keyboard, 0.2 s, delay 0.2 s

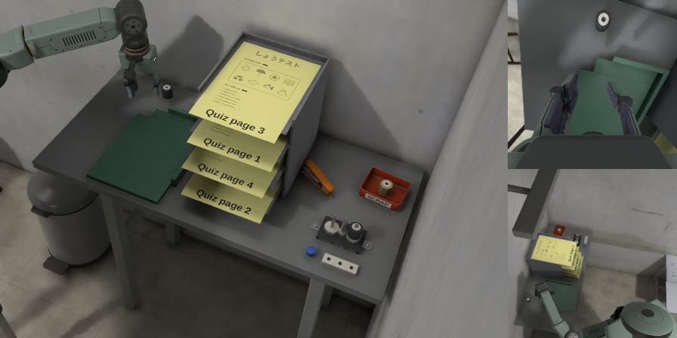R -241 1064 1209, 3 100 9, 98 -1 -18, 52. Base. Camera 1982, 4 75 66, 100 -5 0

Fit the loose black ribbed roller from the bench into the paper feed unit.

> d17 f11 w38 i1 e5
